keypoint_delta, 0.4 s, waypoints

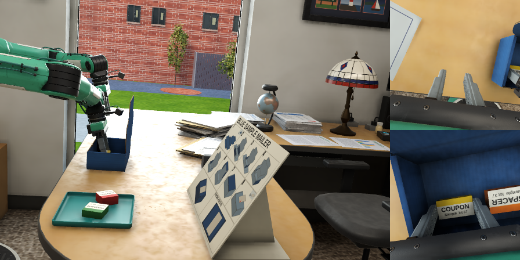R -309 472 1580, 26 97 2, 8 0 -100, 64. L -343 360 1776, 26 96 2, 7 0 -100, 32. Base. Camera 502, 2 22 97, 100 -9 0

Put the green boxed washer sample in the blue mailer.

R501499501498499514500499484 L500500500501500500501500500 B500500500
